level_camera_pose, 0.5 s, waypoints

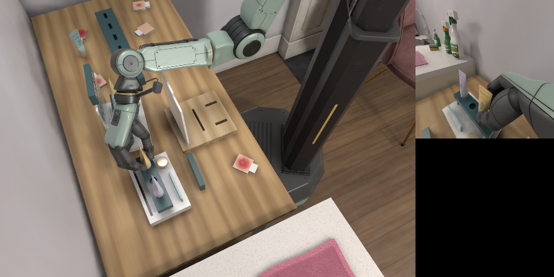R -172 812 381, 40 86 -32, -61 -2 -80, 17, tips 20 38 149, 31 74 150, 8 73 150, -13 52 68. Base. Camera 934, 0 88 48, 100 0 0
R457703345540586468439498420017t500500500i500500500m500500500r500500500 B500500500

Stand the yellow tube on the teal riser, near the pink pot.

R457703345539586467438497421023t500495500i500504500m500505500
